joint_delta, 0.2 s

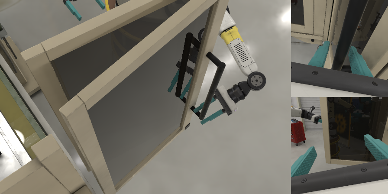R joints 28 -18 -23 126 72 88 51, 411 -242 1339, 70 71 -7, 71 -67 22, 110. L joints 12 38 -29 60 82 86 81, 778 275 1264, 57 -76 -31, -80 -60 0, 45. Camera 1378 137 2975, -35 -5 -93, -15 99 0

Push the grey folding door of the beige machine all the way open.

L499498477507511519492500
